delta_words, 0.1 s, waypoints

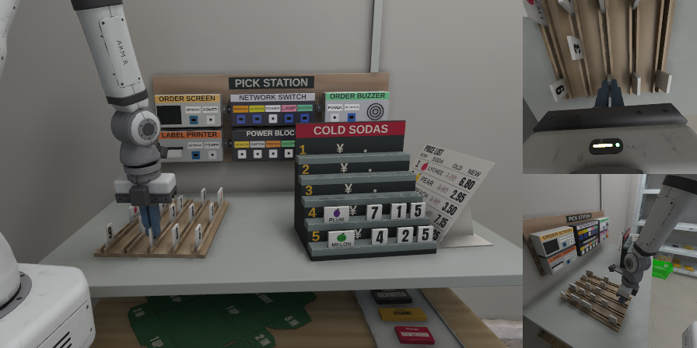R -234 289 688, 1 99 14, 100 0 -6, 4. Camera 337, 0 24 97, 100 1 0

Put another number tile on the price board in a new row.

R right 1 up 20 near 1 cw 1 close 4
